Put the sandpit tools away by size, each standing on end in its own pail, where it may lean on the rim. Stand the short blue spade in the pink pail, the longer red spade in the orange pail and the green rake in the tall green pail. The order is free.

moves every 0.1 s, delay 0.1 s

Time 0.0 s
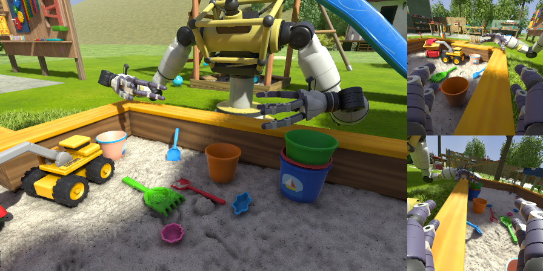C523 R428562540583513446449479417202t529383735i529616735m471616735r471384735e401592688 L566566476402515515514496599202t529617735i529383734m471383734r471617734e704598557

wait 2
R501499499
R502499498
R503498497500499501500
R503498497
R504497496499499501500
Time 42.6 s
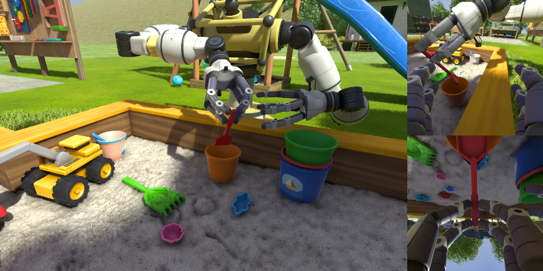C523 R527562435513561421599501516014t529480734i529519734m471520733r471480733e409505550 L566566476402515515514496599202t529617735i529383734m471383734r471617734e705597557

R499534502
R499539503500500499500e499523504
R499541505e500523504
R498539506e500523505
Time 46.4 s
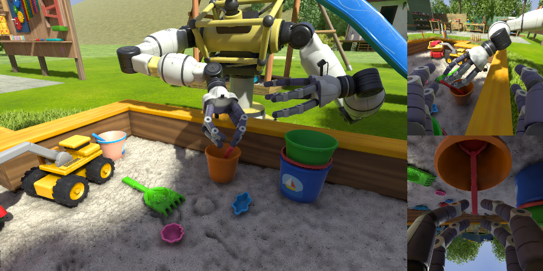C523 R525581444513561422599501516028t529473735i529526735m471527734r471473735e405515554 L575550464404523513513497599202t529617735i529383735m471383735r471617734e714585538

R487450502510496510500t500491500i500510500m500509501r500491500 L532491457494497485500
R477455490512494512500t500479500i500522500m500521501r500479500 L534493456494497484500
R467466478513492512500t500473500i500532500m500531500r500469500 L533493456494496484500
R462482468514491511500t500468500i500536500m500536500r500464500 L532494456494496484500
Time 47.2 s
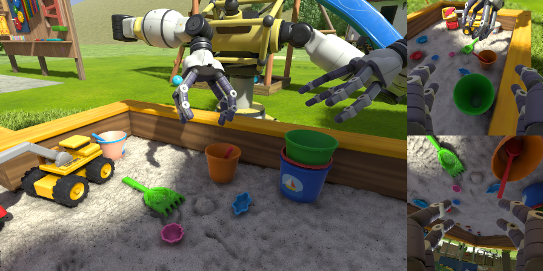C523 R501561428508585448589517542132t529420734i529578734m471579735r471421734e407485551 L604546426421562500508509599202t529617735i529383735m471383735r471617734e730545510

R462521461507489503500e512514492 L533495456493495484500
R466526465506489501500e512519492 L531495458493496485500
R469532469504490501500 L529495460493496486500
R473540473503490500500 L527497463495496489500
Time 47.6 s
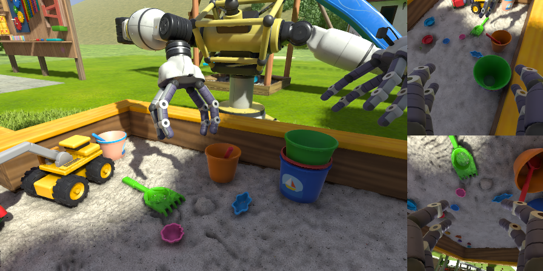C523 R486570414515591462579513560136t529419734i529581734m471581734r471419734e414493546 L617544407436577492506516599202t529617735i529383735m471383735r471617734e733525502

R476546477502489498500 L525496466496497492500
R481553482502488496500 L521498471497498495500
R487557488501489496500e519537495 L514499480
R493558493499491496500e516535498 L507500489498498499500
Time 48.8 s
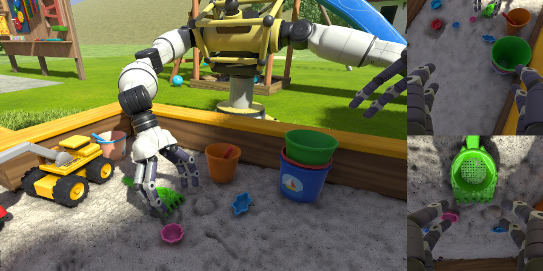C523 R477621405535590475558500581136t529419734i529581734m471581734r471419734e434525541 L629543392445582485505520598202t529617735i529383735m471383735r471617734e731520497

hold
hold
hold
R500500499
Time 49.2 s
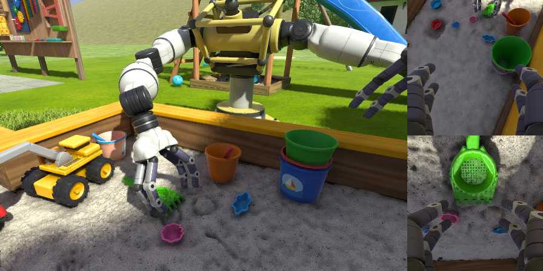C523 R477621405535590475558501582136t529419734i529581734m471581734r471419734e434525541 L629543392445582485504520598202t529617735i529383735m471383735r471617734e731520497

R499504499
R500509499t500506500i500495500m500495500r500505500
R500513499
R499513499i500495500m500495500r500505500
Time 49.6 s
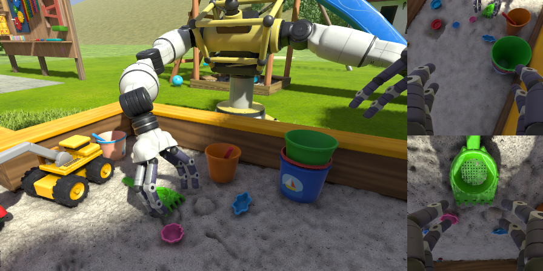C523 R477624404535590475558500582131t529422734i529578734m471578734r471421734e437526541 L629543392445582485504520598202t529617735i529383735m471383735r471617734e731520497

R499511499t500501500
R500508500t500504500i500494500m500493500r500507500
Rt500498500i500498500m500498500r500502500
Rt500502500i500494500m500494500r500506500
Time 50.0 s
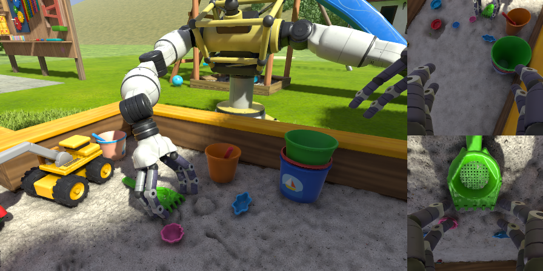C523 R477628404535590475558500582122t529426734i529574734m471573734r471427734e439528540 L629543392445582485505520598202t529617735i529383735m471383735r471617734e731520497

Rt500499500i500502500m500503500r500498500
Rt500506500i500494500m500494500r500506500
Rt500512500i500488500m500488500r500512500
Rt500512500
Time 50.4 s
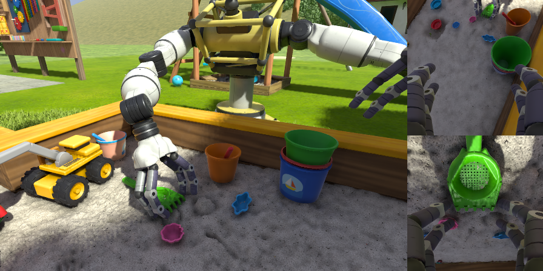C523 R476628404534590475558501582116t529429734i529570734m471570734r471430734e439528540 L629543392445582485505520598202t529617735i529383735m471383735r471617734e731520497

Rt500501500i500499500m500499500r500501500
Rt500501500i500496500m500498500r500502500
Rt500505499i500491499m500495499r500505499
Rt500507499i500490499m500492499r500508499
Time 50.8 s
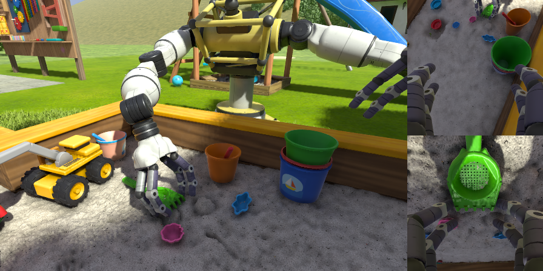C523 R476628404534590475558500582106t529434735i529565735m471562734r471438734e439528540 L629543392445582485504520598202t529617735i529383735m471383735r471617734e731520497

Rt500509499i500488499m500491499r500509499
Rt500509500i500487499m500493500r500507500
hold
Rm500498500r500502500
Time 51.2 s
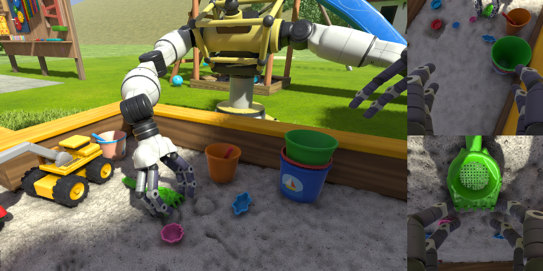C523 R476628404534590475558500582104t529435734i529564734m471552733r471448734e439528540 L629543392445582485504520598202t529617735i529383735m471383735r471617734e731520497

R500499500
R500492500
R499483500
R498471501
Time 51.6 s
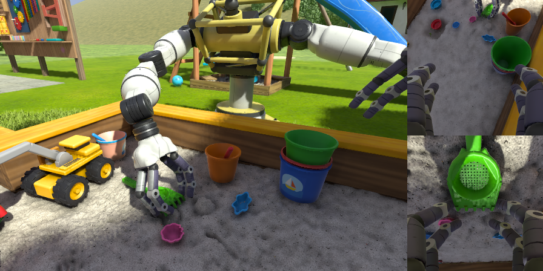C523 R476626404534590475558501581103t529435735i529564734m471551733r471449734e436526541 L629543392445582485504520598202t529617735i529383735m471383735r471617734e731520497

R496464503e478481503
R492457505e473477504
R489452507e472476506
R485451510e472476508 L499500500
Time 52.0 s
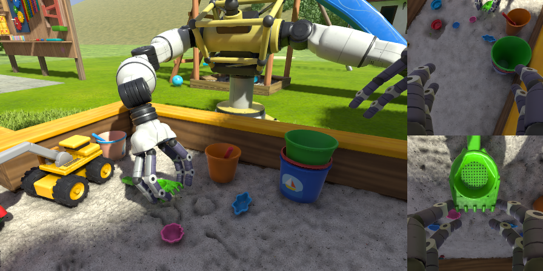C523 R474610406533591474558502581103t529435735i529564734m471551733r471449734e424518543 L629543392445582485504521598202t529617735i529383735m471383735r471617734e731520497

R483452512e472477509
R479454514e471479511
R477458516e472481512
R476463516e474483513
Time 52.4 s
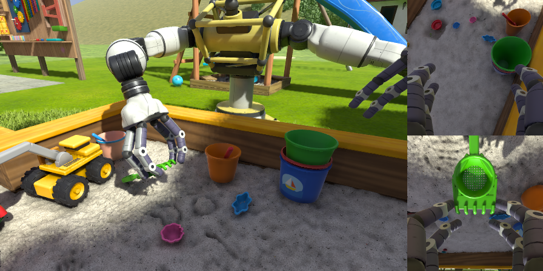C523 R466591411533591473559502581103t529435735i529564734m471551733r471449734e411509549 L629543392445582485504521598202t529617735i529383735m471383735r471617734e731521497

R475466516e476484513
R479475514e482488511
R483481512
R491489507
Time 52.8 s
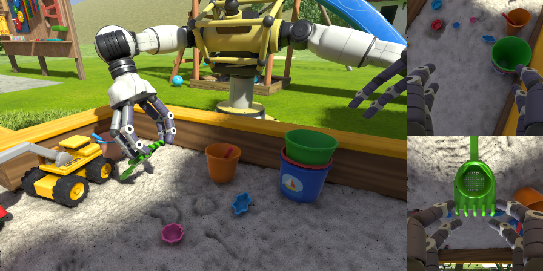C523 R457578417534590474558502581103t529435735i529564734m471551733r471449734e401503555 L629543392445582485504521598202t529617735i529383735m471383735r471617734e731521497

R496496502
R500501500
hold
R500497500t500510499i500485499m500498500r500502500
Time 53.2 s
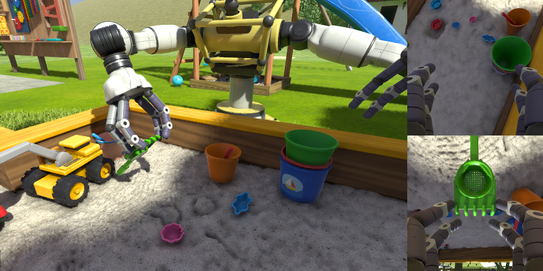C523 R456576419535590475558501582103t529435735i529564734m471551733r471449734e400503555 L629543392445582485504520598202t529617735i529383735m471383735r471617734e731521497

R500489500t500513498i500481498m500494499r500506499
R501479500
R505467500500500500500
R511461501500500499500t500511499i500484499m500501500r500499500e501480500
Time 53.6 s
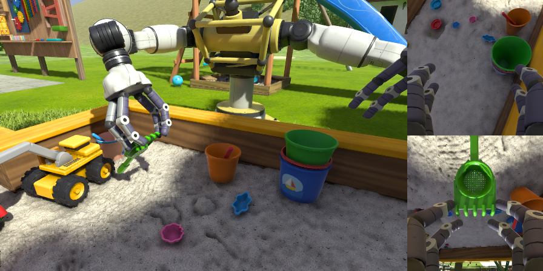C523 R456570419535590474558501581103t529436734i529564734m471546733r471454733e400500555 L629543392445582485505520598202t529617735i529383735m471383735r471617734e731520497

R521458503499500497500t500509499i500486499m500504501r500496501e499481501
R529458504497500496500t500507499i500488499m500506501r500494501e496485503
R534461504496500494500i500489499m500506501r500494501e494492504
R537464505495500492500i500488499m500503500r500497500e492497506
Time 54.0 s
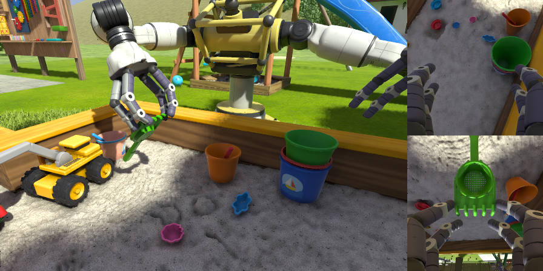C523 R466552420538588471559501581104t529435734i529564734m471550733r471450734e399493556 L629543392445582485505520598202t529617735i529383735m471383735r471617734e731520497

R538465505494499490500t500510500i500485499m500498500r500502500e491501507
R540464506494499489500t500513499i500481498m500493499r500507499e492503506
R541467506494499489500i500479498m500492499r500508499e494505505
R541469505494499490500i500481498m500495499r500505499e496506504
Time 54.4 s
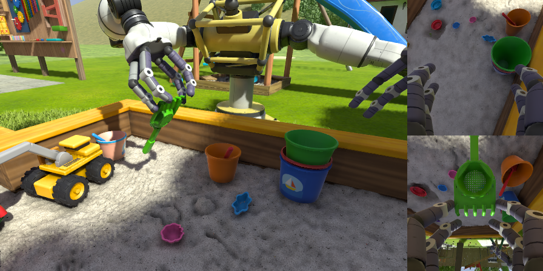C523 R483537421548580464559501581103t529436734i529564734m471547733r471452733e396493558 L629543392445582485505520598202t529617735i529383735m471383735r471617734e731521497

R541468505494499490500t500511499i500483498m500501500r500499500e497506503
R541468505494500489500t500509499i500486499m500505501r500495501e498507502
R541471505494500489500t500507499i500489499m500508501r500492501e499509501
R542469505493499489500t500506500i500490500m500507501r500493501e500509500
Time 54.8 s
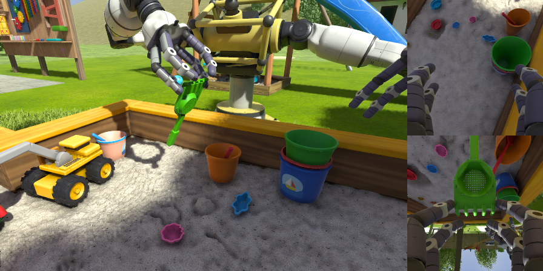C523 R501524423558569457559500581103t529436734i529564735m471548733r471452733e395494559 L629543392445582485505520598202t529617735i529383735m471383735r471617734e731520497

R544471506493499490500t500507499i500489499m500503500r500497500e502509498
R544474506494499490500t500511499i500484498m500497499r500503499e504510497
R546476506494499489500t500514498i500479497m500491498r500510498e506511496
R547478505493499489500t500515498i500478497m500490498
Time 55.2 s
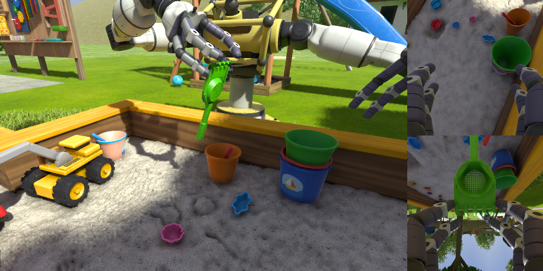C523 R520511425566557452559500581103t529436734i529564735m471550733r471450733e397496557 L629543392445582485505520598202t529617735i529383735m471383735r471617734e731520497

R550482506493500490500t500514499i500479498m500494500
R549486506493500490500t500512499i500482498m500501501r500499501
R552488507493500489500t500509499i500486498m500506501r500494501e513515492
R552491506493500490500t500507499i500489499m500509501r500491501e515515491
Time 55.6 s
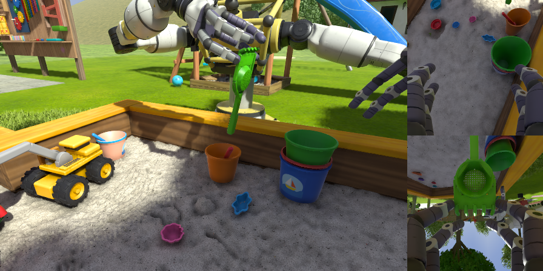C523 R541503427573543447559500581103t529436734i529564734m471544733r471456733e403501553 L629543392445582485505520598202t529617735i529383735m471383735r471617734e731520497

R552494506493500490500t500506500i500491499m500509501r500491501e517517490
R553497507494499490500t500507500i500489500m500505501r500495501e521521489
R552498506494500490500t500510500i500485499m500497500r500503500e523521489
R553498506494500491500t500515498i500478497m500490498r500511498
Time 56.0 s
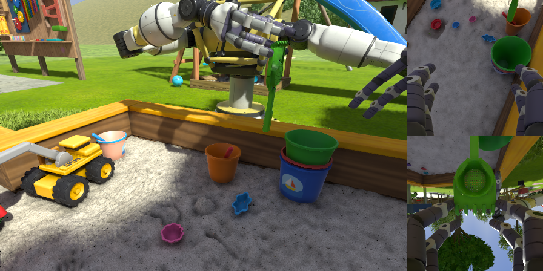C523 R564499429578528444559499581104t529435735i529564735m471553734r471447734e411507548 L629543392445583485505520598202t529617735i529383735m471383735r471617734e731520497

R551499506495500493500t500516498i500477497m500489498r500512498
R543499505497500496500t500514498i500478497m500494499r500506499
R536498504498500497500t500512499i500482498m500501501r500498501
R527499502t500509499i500486498m500507501r500492501
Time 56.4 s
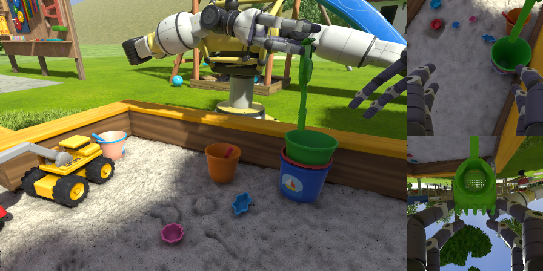C523 R584498432580519443558499581103t529436734i529564735m471543732r471458732e423513543 L629543392445583485505520598202t529617735i529383735m471383735r471617734e731520497

R515501501t500507499i500489499m500510501r500490501
R505500500t500505499i500491499m500509501r500491501
Rt500506500i500489500m500505501r500496501
Rt500510500i500485499m500497500r500503500
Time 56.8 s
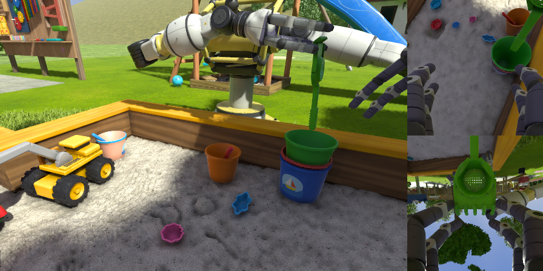C523 R590497432580517443558499581104t529435734i529564735m471553734r471447734e427515542 L629543392445582485505520598202t529617735i529383735m471383735r471617734e731520497

Rt500515498i500478497m500489498r500511498
Rt500516498i500477497m500488498r500512498
R499506501499500500500t500515498i500478497m500493499r500507499
R498516501t500512499i500482498m500501501r500498501
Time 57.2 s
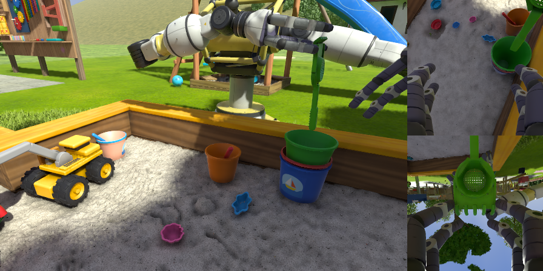C523 R589498432580517443558499581103t529436734i529564735m471543732r471457732e427515542 L629543392445582485504520598202t529617735i529383735m471383735r471617734e731520497

R497529501498500498500t500509499i500486498m500507501r500492501
R497538501497500496500t500506499i500489499m500510501r500490501
R497545501496499495500t500505500i500491499m500510501r500490501
R498546502496499495500t500506500i500490499m500506501r500495501
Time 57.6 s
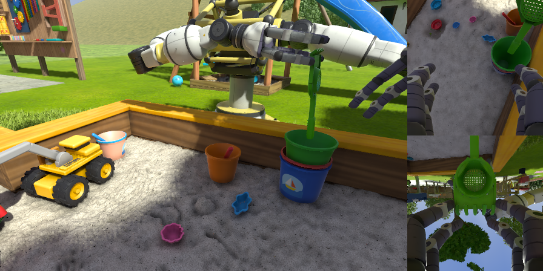C523 R588511432581513442558500581104t529435734i529564735m471550733r471450733e425529546 L629543392445582485504520598202t529617735i529383735m471383735r471617734e731520497

R497548502497500496500t500509500i500485499m500498500r500502500
R497548502498500498500t500515498i500479497m500490498r500511498
R497549502t500516498i500477497m500487498r500512498
R497546502m500491499
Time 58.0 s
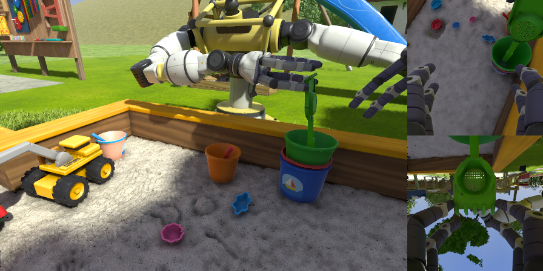C523 R587530433581507442558501582103t529436735i529564734m471547733r471453733e425542552 L629543392445582485504520598202t529617735i529383735m471383735r471617734e731520497

R497547502501500500500t500513499i500481498m500499500r500501500
R496546502t500510499i500485499m500506501r500494501
R496543502t500507499i500488499m500510501r500490501
R496535502t500505500i500491500m500511502r500489502
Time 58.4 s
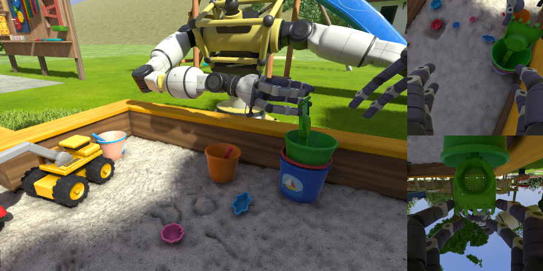C523 R586550434582506442558501582103t529436735i529564735m471545733r471454733e424549555 L629543392445582485504520598202t529617735i529383735m471383735r471617734e731520497

R497528502
R498520502t500509499i500487499m500500501r500500501
R499512501t500513499i500481498m500491499r500509499
R500505500t500516498i500477497m500487498r500513498
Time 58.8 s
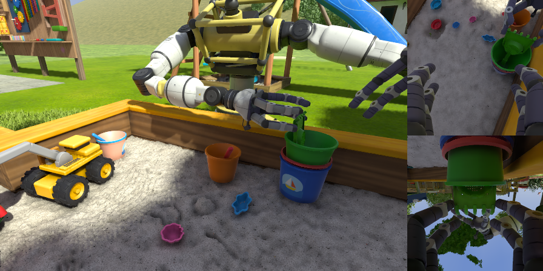C523 R585561435582506442558501582103t529436735i529564735m471552734r471447734e424552557 L629543392445582485504520598202t529617735i529383735m471383735r471617734e731520497

Rt500518498i500475496m500488497r500512497
Rt500515498i500478497m500496499r500504499
Rt500512499i500483498m500505501r500496501
Rt500506500i500491500m500504501r500497501
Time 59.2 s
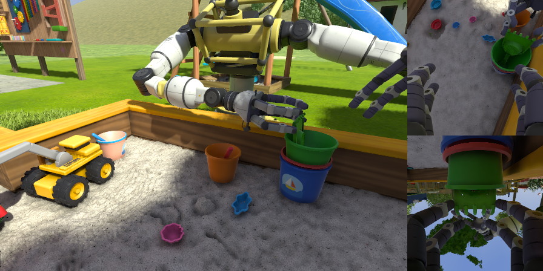C523 R585561435582507442558501582103t529436735i529564735m471541732r471459732e424551557 L629543392445582485505520598202t529617735i529383735m471383735r471617734e731520497

Rt500501500i500499500m500499500r500501500
Rt500498500i500502500m500499499r500500499
Rt500496500i500504500m500502500r500497500
Rt500490500i500510500m500517501r500483501
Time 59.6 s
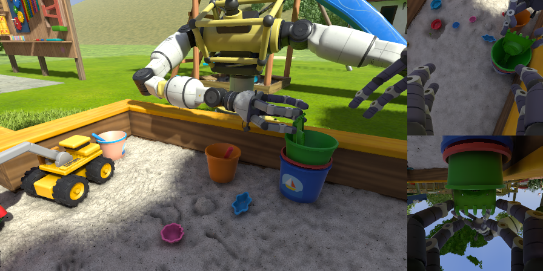C523 R585562435581507442558501582108t529433735i529567735m471543732r471456732e424551557 L629543392445582485504520598202t529617735i529383735m471383735r471617734e731520497

Rt500481500i500519500m500532502r500468502
Rt500488500i500512500m500529502r500471502
Rt501498500i500502500
Rm500507500
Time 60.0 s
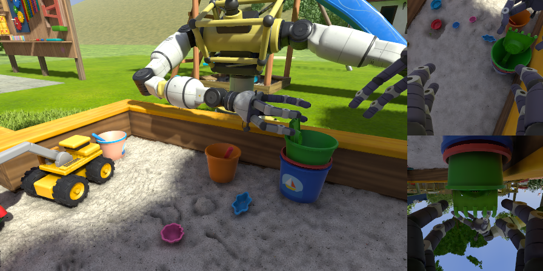C523 R585562435581507442558501582137t529419735i529581735m471575735r471425735e424551557 L629543392445582485504520598202t529617735i529383735m471383735r471617734e731520497

Rt500504500
Rr500499500
Rm500501500r500499500
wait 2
R493494505
R485488510e484505511
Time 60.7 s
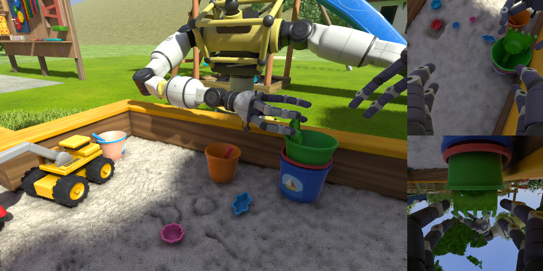C523 R585561435582507442558501582130t529422735i529578735m471577735r471423735e423552557 L629543392445582485504520598202t529617735i529383735m471383735r471617734e731520497

R476482515500500501500e476503514
R473479518501500503500e471495514
R471474519503501507500e468483510
R471472520505501511500e468469503
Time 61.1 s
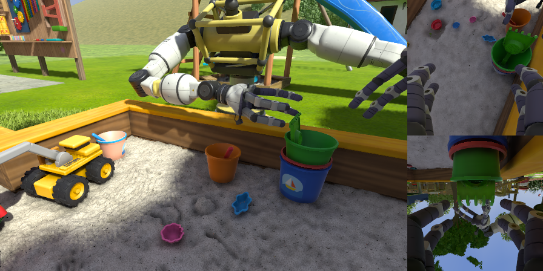C523 R574554442580511441559501581130t529422735i529578735m471577735r471423735e413553564 L628543392445582485504521598202t529617735i529383735m471383735r471617734e731520497

R472476518506501513500
R475481514506500511500 L500501500
R480486510504500508500
R483489507
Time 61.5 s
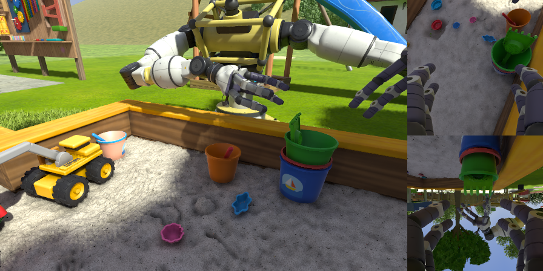C523 R563545449576528441561504579130t529422735i529578735m471577735r471423735e402539564 L629543392445582485504521598202t529617735i529383735m471383735r471617734e731520497

R491495503501499502500
R497498501
hold
hold
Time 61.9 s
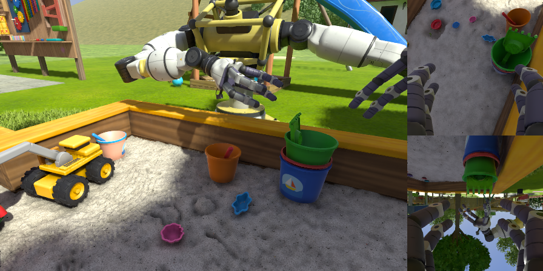C523 R559543450575530441560505580130t529422735i529578735m471577735r471423735e400536565 L629543392445582485504520598202t529617735i529383735m471383735r471617734e731520497

hold
hold
hold
hold
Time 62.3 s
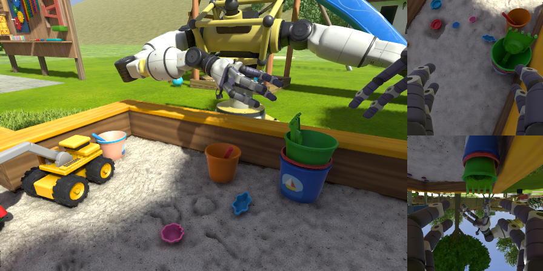C523 R559543450575530442560505580130t529422735i529578735m471577735r471423735e399535565 L629543392445582485505520598202t529617735i529383735m471383735r471617734e731520497

hold
hold
hold
hold
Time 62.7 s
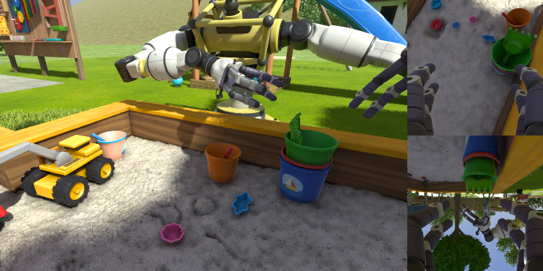C523 R559543450575530442560505580130t529422735i529578735m471577735r471423735e399535565 L629543392445582485505520598202t529617735i529383735m471383735r471617734e731520497

done
